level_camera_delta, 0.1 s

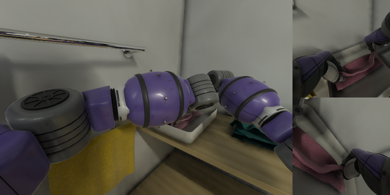R 216 221 591, 18 91 37, -63 -18 75, 0, tips 15 38 126, 23 50 126, 7 51 125, -10 43 56. L 105 220 451, 18 91 37, 63 18 -75, 0, tips 14 -36 126, 24 -50 125, 7 -49 126, -10 -43 56. Base. Head 0 15. Camera 1397, 0 26 97, 100 0 0

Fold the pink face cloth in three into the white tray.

R503497498500500500531t500482499i501523500m500521500r500499508 L502498498500500500533t501516499i501478501m500474500r500501508 B500500500 E500501
